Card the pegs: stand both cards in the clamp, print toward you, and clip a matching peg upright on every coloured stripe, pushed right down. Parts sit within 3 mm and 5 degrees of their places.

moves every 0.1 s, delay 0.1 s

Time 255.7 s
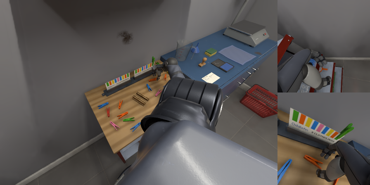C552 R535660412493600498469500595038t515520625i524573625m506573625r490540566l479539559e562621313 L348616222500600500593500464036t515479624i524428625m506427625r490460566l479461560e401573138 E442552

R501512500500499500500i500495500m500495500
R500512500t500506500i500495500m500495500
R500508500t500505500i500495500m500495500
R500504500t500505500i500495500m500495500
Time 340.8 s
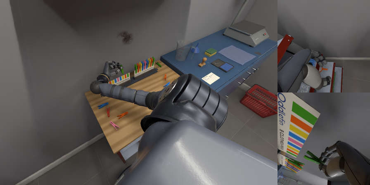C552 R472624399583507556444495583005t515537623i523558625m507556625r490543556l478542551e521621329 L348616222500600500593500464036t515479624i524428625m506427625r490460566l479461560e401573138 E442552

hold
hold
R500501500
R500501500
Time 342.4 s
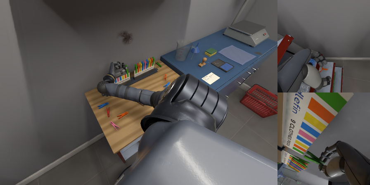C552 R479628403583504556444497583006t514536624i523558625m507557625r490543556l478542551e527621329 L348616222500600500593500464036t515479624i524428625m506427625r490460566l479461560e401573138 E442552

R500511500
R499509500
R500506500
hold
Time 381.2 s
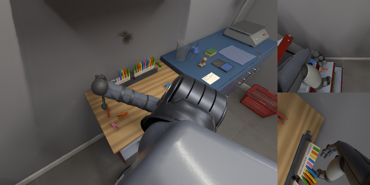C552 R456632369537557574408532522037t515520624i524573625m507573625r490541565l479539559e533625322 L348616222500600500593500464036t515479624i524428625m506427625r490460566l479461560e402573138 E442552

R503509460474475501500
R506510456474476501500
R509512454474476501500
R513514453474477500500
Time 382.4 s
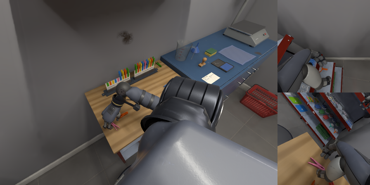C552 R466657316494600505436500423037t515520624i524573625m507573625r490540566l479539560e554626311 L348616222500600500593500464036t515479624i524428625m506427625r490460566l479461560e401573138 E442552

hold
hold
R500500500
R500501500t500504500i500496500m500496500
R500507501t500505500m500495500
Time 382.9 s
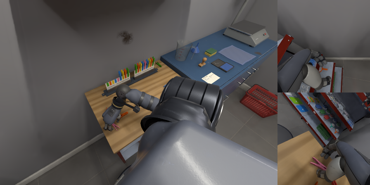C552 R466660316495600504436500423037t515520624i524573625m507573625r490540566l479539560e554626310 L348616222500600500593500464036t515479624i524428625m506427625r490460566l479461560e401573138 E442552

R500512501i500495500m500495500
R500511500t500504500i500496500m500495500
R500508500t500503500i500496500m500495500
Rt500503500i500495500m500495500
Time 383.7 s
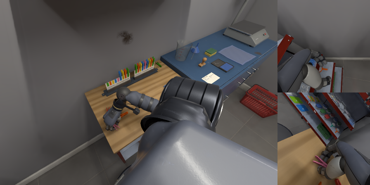C552 R466665316495600504436500423017t515530624i524562625m507561625r490540566l479539560e555626309 L348616222500600500593500464036t515479624i524428625m506427625r490460566l479461560e401573138 E442552

Rt500499500i500494500m500494500
Rt500502499i500498499m499498499
R501499501t500508498i499498499m499498498r500500498l500500499
R501487503t501514496i499498498m499498497r500500497l500500497
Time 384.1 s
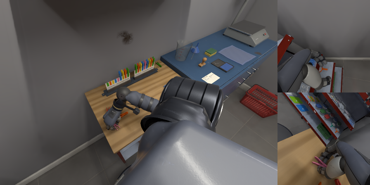C552 R466665316495600504436500423013t515529625i524558626m507556626r490540566l479539560e555626309 L348616222500600500593500464036t515479624i524428625m506427625r490460566l479461560e401573138 E442552

R501475508500499500500i499496499m500496498e497497509
R502477527500491500500i499494498m500494498r500500497l501500497e490493525
R502486546500481500500r500500497l501501498e482486541
R501494557500473500500l501501498e474481548
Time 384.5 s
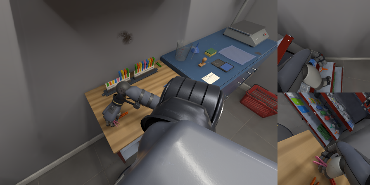C552 R467657321494600504441500420011t515533624i524560626m506558625r490540563l479539557e553624315 L348616223500600500593500464036t515479624i524428625m506427625r490460566l479461560e401573139 E442552

R501501558500469500500r500500497l500500498e472474550
R502509551500475500500e477475541
R502516541500485500500r500500497l500500498e481484524
R501520523501493500500
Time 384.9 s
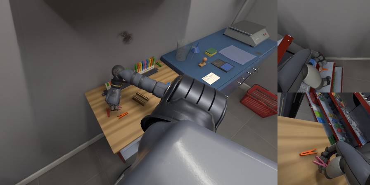C552 R468657345493600501477500403011t515532624i524559625m506558626r491540560l479540554e542614334 L348616222500600500593500464036t515479624i524428625m506427625r490460566l479461560e402573138 E442552

R501519509501498500500
R501512502r499501498l500501498
hold
hold
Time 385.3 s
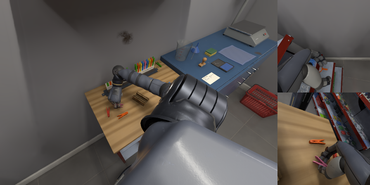C552 R468665351493600501483500401011t515532624i524559625m506558626r490541558l479540552e538614337 L348616222500600500593500464036t515479624i524428625m506427625r490460566l479461560e401573138 E442552

Rr500502499l500501499
Rt501508498i499495499m500495498r500501500
Rt500503499i500498499m500498499
R500499500t500499500i500501500m500501500r500499500l500499501
Rt500498500i500503500m500502500r500499500
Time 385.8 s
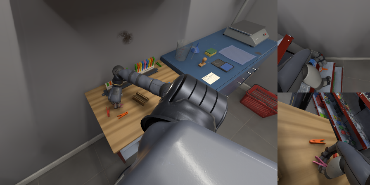C552 R468665351493600501483500401012t515531624i524559626m507558626r490542556l478542551e538614336 L348616222500600500593500464036t515479624i524428625m506427625r490460566l479461560e401573138 E442552

R500497500t500497500i500504500m500504500
R500492500t500496500i500504500m500504500
R500485500500501499500t500490500i500511500m500514500r500500503l501500502
R500477499499506497500t500493500m500512500r500499503l501499505
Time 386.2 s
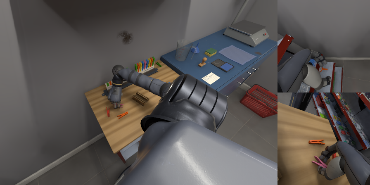C552 R468663351493600501483500401019t515528624i524563625m507561626r490541556l478541551e539613337 L348616222500600500593500464036t515479624i524428625m506427625r490460566l479461560e401573138 E442552

R501473499499513496500r500499507e511487510
R502482500498523495500l500499502e519489506
R502492500498533495500r500500504l500500502e523499495
R502498500498537497500r500500502e525506486
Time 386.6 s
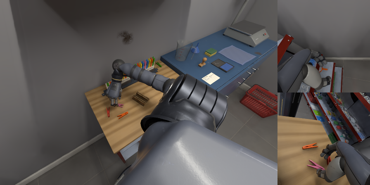C552 R469654351499600501463500407037t515521624i524572625m507573626r490540563l478540556e543609339 L348616222500600500593500464036t515479624i524428625m506427625r490460566l479461560e402573138 E442552

R502499500498538498500r500500502
R501500499498538499500l500500502
R501499500499538499500
R501499500499538499500
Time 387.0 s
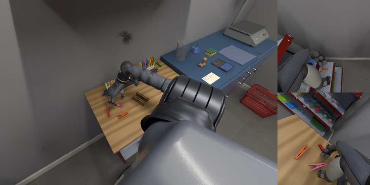C552 R469653351502600497419500442037t515521624i524573625m507573626r490540565l478540558e554612332 L348616222500600500593500464036t515479624i524428625m506427625r490460566l479461560e401573138 E442552

R501500500499538500500e517513470
R501500500499539500500l501499501
R501499499499539500500
R501499499499538500500e500520464
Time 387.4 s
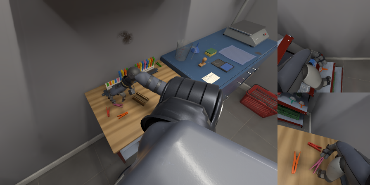C552 R469653351500600495400500497037t515521624i524573625m507573626r490540566l478539559e562617320 L348616222500600500593500464036t515479624i524428625m506427625r490460566l479461560e401573138 E442552

R501500500500538500500
R501500500500538500500
R501500499500538500500
R501500499499538500500
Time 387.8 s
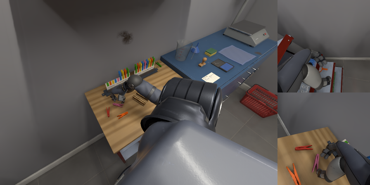C552 R470652351496600495415499552037t515521624i524573625m507573626r490540566l479539560e559626304 L348616222500600500593500464036t515479624i524428625m506427625r490460566l479461560e401573138 E442552

R500500499499538499500
R500500498500538499500e474511481
R500500498500538499500e482505497
R500500500500538500500e480504504
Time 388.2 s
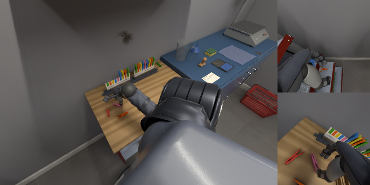C552 R471652351493600497457500590037t515521624i524573625m507573626r490540566l479539560e548633290 L348616222500600500593500464036t515479624i524428625m506427625r490460566l479461560e402573138 E442552

R501501500500537500500e478503508
R502507499500529499500e484503504
R504513499500519499500e493501501
R503517499500510500500e504499504
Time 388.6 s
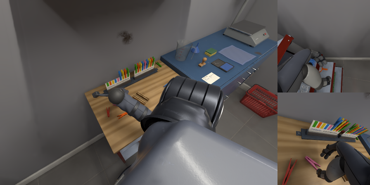C552 R471653351493600501509500600037t515521624i524573625m507573626r490540566l479539560e541634292 L348616222500600500593500464036t515479624i524428625m506427625r490460566l479461560e401573138 E442552

R502517500e508498504
R501511500
R500504500
hold
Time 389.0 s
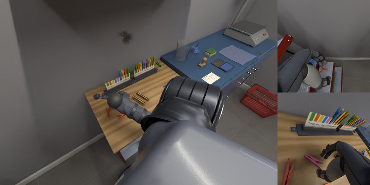C552 R472660350493600502517500598037t515521624i524573625m507573626r490540566l479539560e542634293 L348616222500600500593500464036t515479624i524428625m506427625r490460566l479461560e401573138 E442552

hold
R501506501500502500500t500503501i500495500m500495500
R502513502500504500500t500504501m500494500
R502512501500504500500t500504500i500495500m500494500
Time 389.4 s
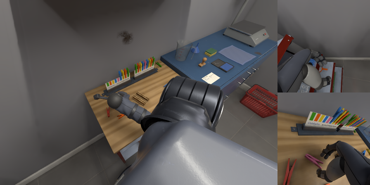C552 R472661351493600502518500598036t515521624i524572626m507572626r490540566l479539560e542634292 L348616222500600500593500464036t515479624i524428625m506427625r490460566l479461560e402573138 E442552

R500508501t500506500i500494500m500494500
R500504500500500500500t500506500i500495500m500494500
Rt500505500i500494500m500494500
Rt500505500i500494500m500494500
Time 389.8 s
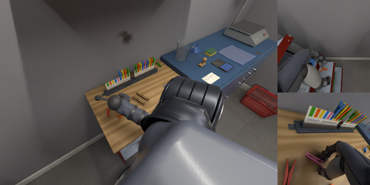C552 R472665351493600502522500598021t515528625i524564626m507564626r490540566l479539560e542634291 L348616222500600500593500464036t515479624i524428625m506427625r490460566l479461560e402573138 E442552

R500501500t500506500i500494500m500494500
Rt500501500m499499500
Rt501512496i499495498m499495497r500501499l500500499
Rt502523492i498491496m499490495r500500497l500500497
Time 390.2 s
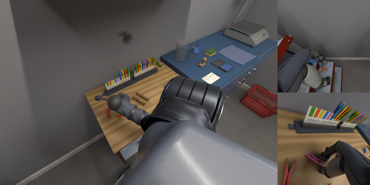C552 R472664351493600502522499598015t515530626i524559626m507560626r490540566l479539560e542634291 L348616222500600500593500464036t515479624i524428625m506427625r490460566l479461560e401573138 E442552

R500499500t504530487i497487494m499486493l501500497
R499487501t503529488r500500497
R498472505500500499500i498486495m499486494r500500497l501501497
R493460515502498496500t503525490e483498526
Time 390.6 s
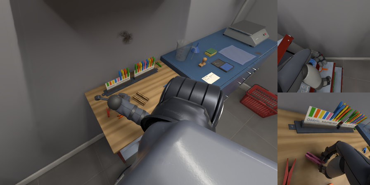C552 R472663351493600502522500598009t515534624i523559625m506558625r490540563l479539557e541634291 L348616222500600500593500464036t515479624i524428625m506427625r490460566l479461560e401573138 E442552

R489456525506494491500t504525490r500500497l500500498
R489462531510489482500r500500497l500500498
R490471533513486474500
R491477530514485469500e477490529
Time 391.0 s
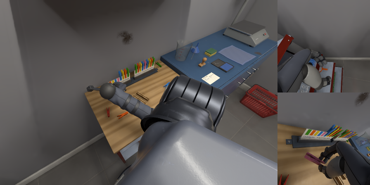C552 R469645361508599510512489599009t514534624i524558625m506558625r491540559l479539554e533632306 L348616222500600500593500464036t515479624i524428625m506427625r490460566l479461560e401573138 E442552

R492481525513485467500r499501498l500501498e473498507
R490483518511486466500e471502495
R488484515510488465500e471502490
R487485512509489464500i497487494r500502499l500501499e473500491
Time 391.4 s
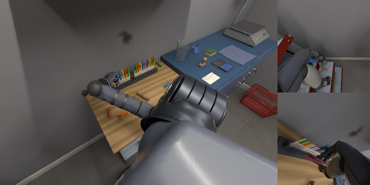C552 R467635373548581534480473594009t514534624i524558625m506558625r490540557l479540552e521630313 L348616222500600500593500464036t515479624i524428625m506427625r490460566l479461560e401573138 E442552

R485486510508490463500e479496503
R481487507507492462500
R480487507507493463500
R481489511505495470500
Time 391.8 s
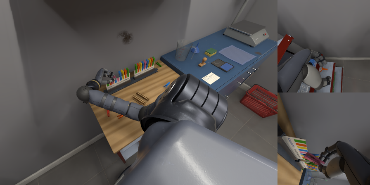C552 R461627378577539550453481586009t514534624i524557625m506558625r490542556l478541551e510628314 L348616222500600500593500464036t515479624i524428625m506427625r490460566l479461560e401573138 E442552

R485492516504497478500
R493499517502499488500
R501506516500499496500
R503506510
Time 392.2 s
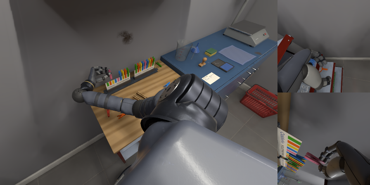C552 R455623385583507556445494583009t514534624i524557625m506558625r490542556l478541551e505624319 L348616222500600500593500464036t515479624i524428625m506427625r490460566l479461560e402573138 E442552

hold
hold
hold
R507503503501500499500
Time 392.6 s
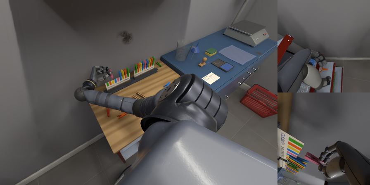C552 R455624387582507556444495583009t514534624i524557625m506558625r490542556l478541551e505623320 L348616222500600500593500464036t515479624i524428625m506427625r490460566l479461560e401573138 E442552

R514506506501500497500
R517507509
R516507510
R512510508
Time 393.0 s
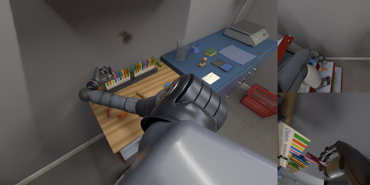C552 R460626389583504556444496583009t514534624i524557625m506558625r490542556l478541551e510624321 L348616222500600500593500464036t515479624i524428625m506427625r490460566l479461560e401573138 E442552

R506511504
R503512501
R501511500
R500509500
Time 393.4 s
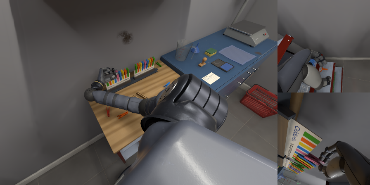C552 R464631392583504556444496583009t514534624i524557625m506558625r490542556l478541551e513625321 L348616222500600500593500464036t515479624i524428625m506427625r490460566l479461560e402573138 E442552

R500506500
Rt505526490i497486495r500501500
hold
hold
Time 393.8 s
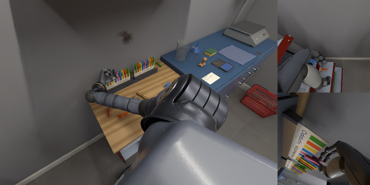C552 R463634392583504556444496583009t514534624i524557625m506558625r490542556l478541551e512625320 L348616222500600500593500464036t515479624i524428625m506427625r490460566l479461560e401573138 E442552

Rt504521492i497488495m500490495
Rt504518494i497490496m500492496
R500501500t504515495i497491496m500493497
R500503500t503514496i498492497m499494497
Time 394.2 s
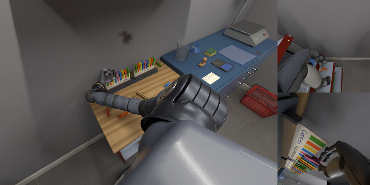C552 R463634392583504556444496583010t515533624i524558625m507558625r490543556l478541551e512625320 L348616222500600500593500464036t515479624i524428625m506427625r490460566l479461560e401573138 E442552

R500504500t502514495i499492497m499494497
R500504500t502514496i499493498m500495498
Rt502513496
Ri499494498
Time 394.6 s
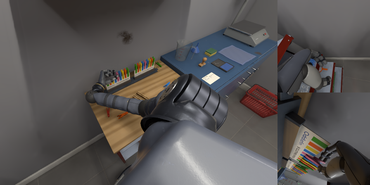C552 R463635392583504556444496583013t515531625i523558625m506559625r490543556l478541551e512625320 L348616222500600500593500464036t515479624i524428625m506427625r490460566l479461560e401573138 E442552

Rt502512497
hold
Rt502509497i499495498m499496498
Rt501503499i500499499m500499499
R500499500t500499500i500501500m500501500
Rt500498500i500502500m500502500
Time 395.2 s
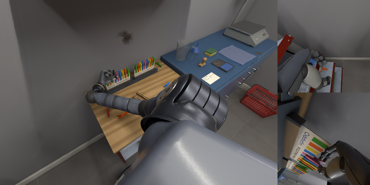C552 R463635392583504556444496583015t515530624i524559625m507560625r490543556l478541551e512625320 L348616222500600500593500464036t515479624i524428625m506427625r490460566l479461560e401573138 E442552

R498498500t500497500i500503500m500503500
R491493494t500496500i500504500m500504500
R486486487t500491500i500512500m500512500r500498503l500500503
R494478477t500493500m500510500r500497504l500499503
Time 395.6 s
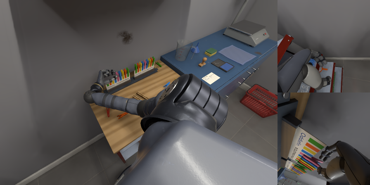C552 R461633390582504556444496583023t515526625i524563625m507564626r490543556l478541551e511625320 L348616222500600500593500464036t515479624i524428625m506427625r490460566l479461560e401573138 E442552

R508471470t500496500r500498506l501498506
R525467469499502502500l500499503e521510486
R539465475498504506500e522515473
R550470490496508512500r500500502l500500502e516515468
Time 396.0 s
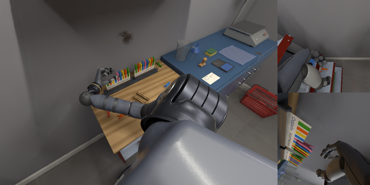C552 R467621378583508555445495583037t515521625i524573625m507573626r490540562l478540556e515628316 L348616222500600500593500464036t515479624i524428625m506427625r490460566l479461560e402573138 E442552

R556476504495513518500r500500502e512509480
R558482512495516522500r500500502e508503493
R557486516496519524500r500500502l500500502e500501496
R556490516498522525500e494500500
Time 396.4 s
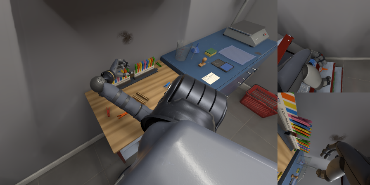C552 R491612379586536537464489593037t515521625i524573625m507573626r490540565l478540558e521632307 L348616222500600500593500464036t515479624i524428625m506427625r490460566l479461560e402573138 E442552

R555492513500525524500l501500501
R553492511503527523500e486496508
R550494510504529523500e482494509
R547497509506530521500
